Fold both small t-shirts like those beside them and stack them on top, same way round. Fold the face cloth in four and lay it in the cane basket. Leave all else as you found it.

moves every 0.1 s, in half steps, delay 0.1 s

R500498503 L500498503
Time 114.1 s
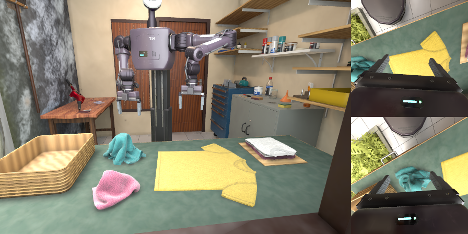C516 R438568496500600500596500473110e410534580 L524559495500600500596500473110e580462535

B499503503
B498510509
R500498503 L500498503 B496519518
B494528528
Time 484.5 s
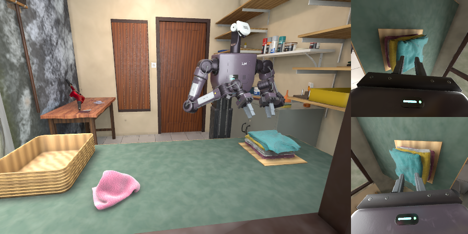C516 R614570500528579445489560580028e542575578 L645571504499580440512441420028e693571597

R493474463510500502500e590510491 L516474467510500499500e424524461
R495478464508500500500e573502479 L514478468508500500500
R494482470507500502500e561498477 L513482472507500502500
R495484477506502500500 L510484478506500500500
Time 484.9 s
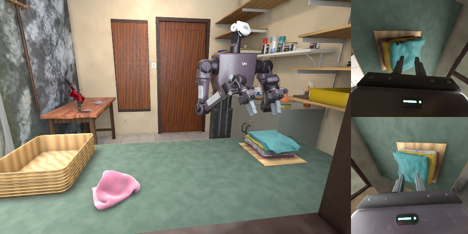C516 R613566491528583452488553584028e560576576 L649566496498585447512447416028e678575589

R497488481503502500500 L506488483
R498494489501500501500 L505492490501500499500
R497496497
L499498501500500500500
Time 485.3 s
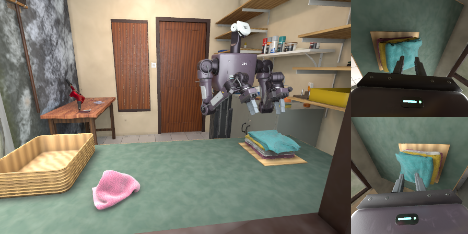C516 R612564488527585454488550586028e564576573 L650564493498586449512449414028e676575585

hold
hold
hold
R504498499
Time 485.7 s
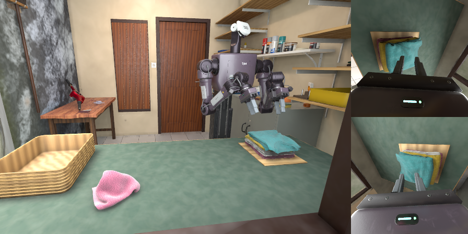C516 R612564488527585454488550585028e564576573 L650564493498586449512449414028e676575585

R510494493496498501500
R516488488491496502500
R523486484489494502500
R532484479486492502500
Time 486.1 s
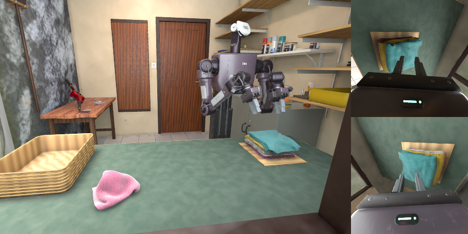C516 R616562485527582450485555582028e562575569 L650564493498586449512449415028e676575585

R538480476483490505500
R542478472480488508500
R547478471478486509500
R552480471477486507500e486480440
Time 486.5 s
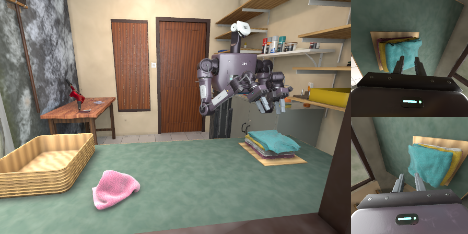C516 R626557478527575440473566570028e558573557 L650564493498586449512449415028e676575585

R556482473476484509500e483476434
R558488474475480512500e478470428
R555494474475478514500e474462427
R547504474477480516500e472454425
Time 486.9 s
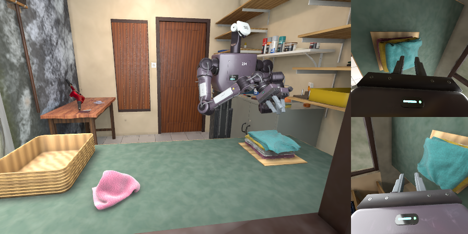C516 R638555472530567431459574554028e553566541 L650564493498586449512449415028e676575585

R534514469478482517500e470446425
R522520461482480519500e468440429
R524518464485476516500e472432434
R545510484487468509500e480428437
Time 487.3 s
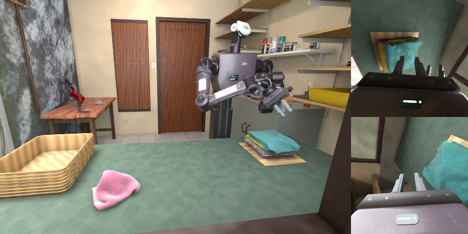C516 R644559464532560427442574536028e546552525 L650564493498586449512449415028e676575586

R558506501491462505500e487424441
R552510510498460507500e491420446
R529520508504464510500e489416453
R504528504509468513500e488414460
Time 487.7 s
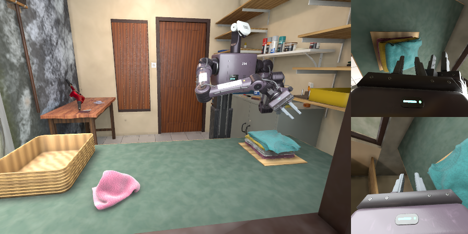C516 R655562464547561436431571516028e544535513 L650564493498586449512449415028e676575586

R479532495515476516500e485410465
R457532488519484521500e489410473
R437528481522490521500e488410481
R422520476523498522500e485414487
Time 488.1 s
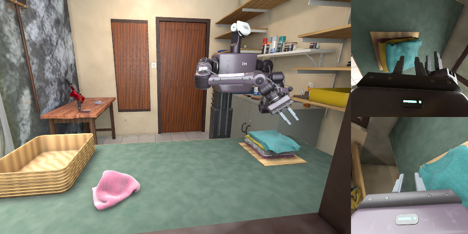C516 R646570461545575452420558514028e540515507 L650564493498586449512449415028e676575586

R408510473523506522500e485418492
R402500473523510519500e486422499
R399492473522516518500e487428504
R401484474520520517500e490434507
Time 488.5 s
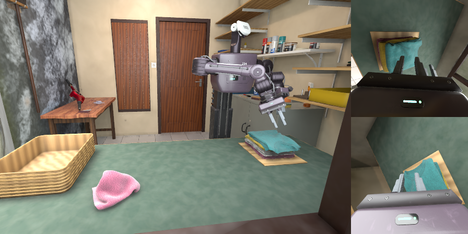C516 R625571454530588463414542529028e536497507 L650564493498586449512449415028e676575586

R405476479521520514500e490440509
R412470483518522511500e492446510
R420470489515522511500e494454511
R428470492512520508500e498458510
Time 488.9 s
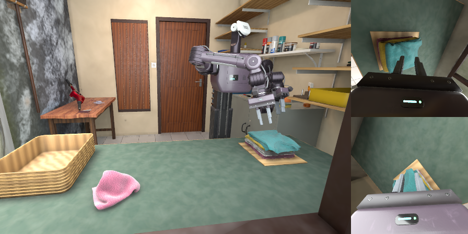C516 R605565450516594472417529548028e533485510 L650564493498586449512449415028e676575586

R441472494511520506500e497464511
R451474496510516505500e498478507
R465480500507512502500e500484506
R476486500504510502500e501486504
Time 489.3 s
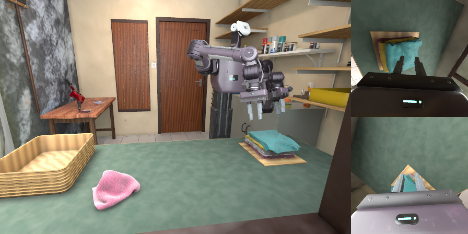C516 R593559449510597477424522561028e531479512 L650564493498586449512449414028e676575585

R487492501
hold
R500498503
hold
R500498503500500500500
hold
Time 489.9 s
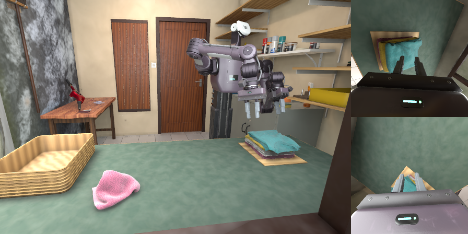C516 R592559448509597478425522562028e531478512 L650564493498586449512449415028e676575586

hold
R503500503
hold
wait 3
L499496499497498500500
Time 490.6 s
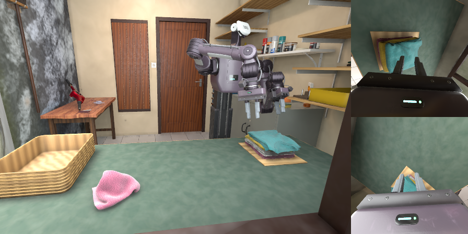C516 R592559448509597478425522562028e531478512 L650564493498586449512449415028e676575586

L495492491496498501500
L491488484493498501500
L485484478489496502500e502498482
L480480472486494502500e502496479
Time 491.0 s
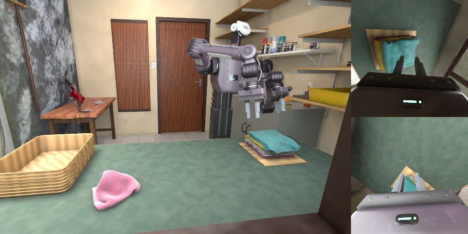C516 R592559448509597478425522562028e531478512 L648562489499583444514445418028e677575583

L476474468484494504500e504494472
L469470463481494506500e507492469
L464468460477496507500e510490466
L457464458477496510500e512488462
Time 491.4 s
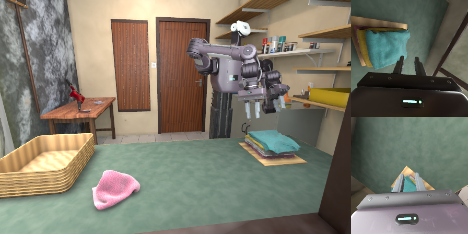C516 R592559448509597478425522562028e531478512 L641556480499574433520434427028e680573576

L450462459477498513500e512486459
L442460460477500516500e512482459
L438464465476502519500e513480458
L432468470478504520500e515478457
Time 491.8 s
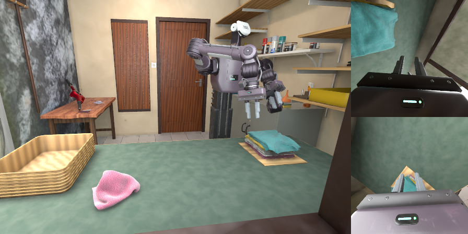C516 R592559448509597478425522562028e531478512 L629548471492561421529425440028e684568567

L426472475483508523500e514476453
L425478479488510525500e515470454
L426488487492512527500e519466456
L427496494497514527500e519464456
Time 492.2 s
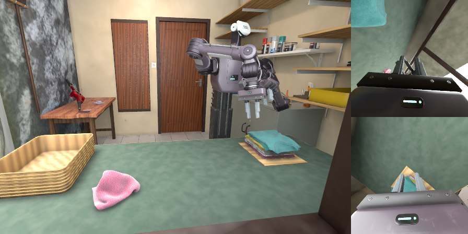C516 R592559448509597478425522562028e531478512 L613543466476549416539426445028e688561556

L426504499504516526500e515460451
L425514506509518524500e517452450
L426524513516520523500e515442446
L431532517523520519500e513432443
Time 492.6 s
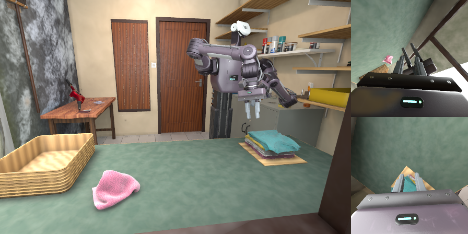C516 R592559448509597478425522562028e531478512 L594547467455549426544440433028e692550545

L444540519531518513500e510424442
L465548521536512507500e508418447
L489554518541504503500e508416452
L514554512543496499500e508416461
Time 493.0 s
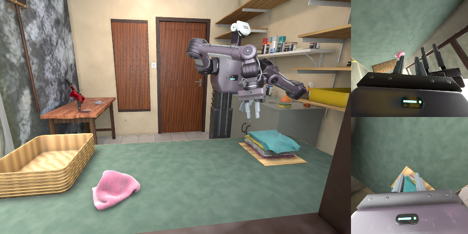C516 R592559448509597478425522562028e531478512 L588557470448563442542459419028e694533533

L538550506544488495500e506416468
L558544501543478491500e506416473
L574536495542472489500e504420480
L582524493539466489500e501424486
